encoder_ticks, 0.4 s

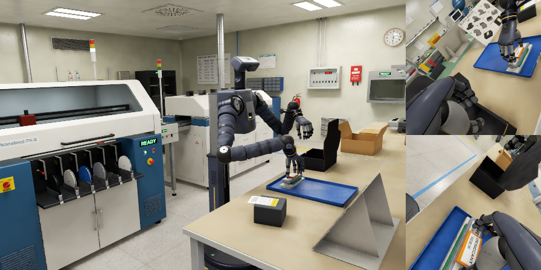R joints 15 47 -20 110 78 -79 -48, 433 -228 908, -1 -1 -100, 23 97 -1, 81, tips 15 0 124, 21 95 126, 4 98 125, -13 94 122, -27 93 108. L joints 30 30 -28 135 47 -91 14, 428 82 1049, 10 -9 -99, -70 70 -13, 30, tips 15 -24 124, 21 -69 125, 4 -70 125, -12 -69 122, -28 -72 109. Torso joints 762. Base. Camera 756 -1790 1428, -47 86 -19, 88 48 -3
2222,2584,1825,3294,2935,1154,1504,81,15,0,124,21,95,126,4,98,125,-13,94,122,-27,93,108,2390,2393,1726,3586,2577,1014,2204,30,15,-24,124,21,-69,125,4,-70,125,-12,-69,122,-28,-72,109,762,0,0,2048

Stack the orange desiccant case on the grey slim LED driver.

2199,2596,1851,3345,2894,1181,1623,79,15,0,124,21,94,125,4,95,125,-13,94,122,-28,95,108,2390,2393,1726,3587,2577,1013,2204,30,15,-24,124,21,-69,125,4,-70,125,-12,-70,121,-28,-72,109,762,0,0,2048
